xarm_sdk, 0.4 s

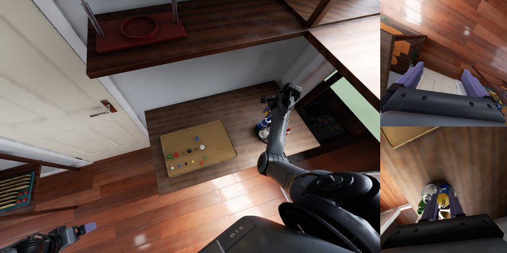R 323 -649 210, 0 1 -100, 91 -41 0, 27. L 301 438 252, 0 0 -100, 0 100 0, 94. Base. Head -31 66. Camera 211 -31 943, 35 -22 -91, -52 -85 0
right.set_servo_cartesian([322.9, -648.6, 210.3, -179.9, -0.5, 65.8])
right.set_gripper_position(246)
left.set_servo_cartesian([301.3, 437.6, 252.0, -180.0, 0.0, 180.0])
left.set_gripper_position(850)
base.move(0.0, 0.0, 0.0)
head.move(-31.4, 65.6)

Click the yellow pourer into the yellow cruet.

right.set_servo_cartesian([285.2, -743.3, 208.5, -180.0, 0.0, 58.5])
right.set_gripper_position(3)
left.set_servo_cartesian([301.2, 437.6, 251.9, -180.0, 0.0, 180.0])
head.move(-31.3, 65.6)
